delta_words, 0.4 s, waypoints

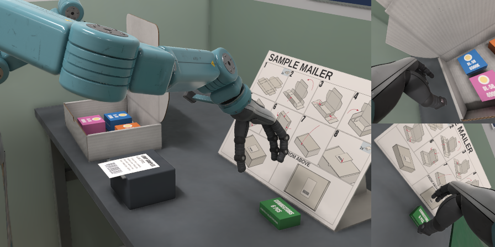R 150 415 885, 11 98 -17, 84 0 55, 77, tips 15 1 124, 21 93 125, 4 93 125. L -289 400 1429, -24 96 -13, -70 -27 -66, 41, tips 15 -8 125, 15 -85 125, 6 -44 74. Base. Camera 533, 0 36 93, 100 0 0

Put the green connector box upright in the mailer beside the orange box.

R right 41 down 44 near 27 cw 10 tipright 1 open 1t500500500i500500500m500500500 L right 0 close 1t500500500i500500500m500500501 B500500500
